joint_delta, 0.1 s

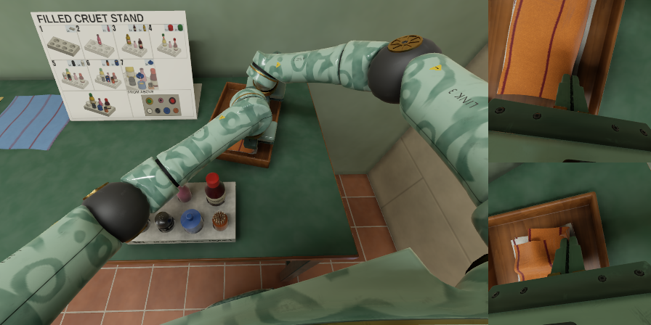R joints 91 20 -113 57 -132 65 -118, 693 -242 835, 44 -23 -87, -45 -89 1, 2. L joints 61 -15 -66 61 54 -91 65, 536 -156 836, 38 -20 -90, -46 -89 0, 2. Torso joints 303. Base. Head -15 56. Camera 149 -18 1326, 54 -14 -83, -26 -97 0

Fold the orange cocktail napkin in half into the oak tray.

R500501500499501500498520 L501499501498501500499520 B500500500
